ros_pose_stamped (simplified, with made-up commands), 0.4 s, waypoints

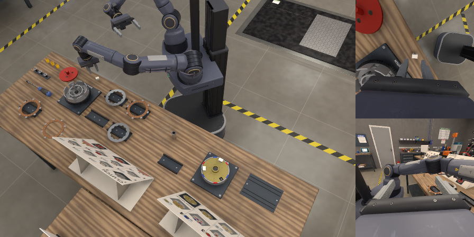R 343 -60 283, -31 95 -7, 94 32 9, 110. L 618 -36 89, 0 -7 -100, -100 -5 0, 33. Base. Camera 399 1272 1329, -11 -54 -84, -95 30 -7
right_pose: {position: {x: 0.3434, y: -0.0598, z: 0.2831}, orientation: {x: -0.400, y: -0.612, z: -0.425, w: 0.534}}
right_gripper: {position: 0.1100}
left_pose: {position: {x: 0.6181, y: -0.0362, z: 0.0892}, orientation: {x: 0.723, y: -0.690, z: 0.026, w: 0.025}}
left_gripper: {position: 0.0332}
base: {forward: 0.0000, left: 0.0000, turn_left: 0.000}

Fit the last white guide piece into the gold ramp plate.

right_pose: {position: {x: 0.3435, y: -0.0598, z: 0.2830}, orientation: {x: -0.400, y: -0.612, z: -0.425, w: 0.534}}
left_pose: {position: {x: 0.6179, y: -0.0369, z: 0.0237}, orientation: {x: 0.728, y: -0.684, z: 0.025, w: 0.025}}
base: {forward: 0.0001, left: -0.0001, turn_left: 0.000}
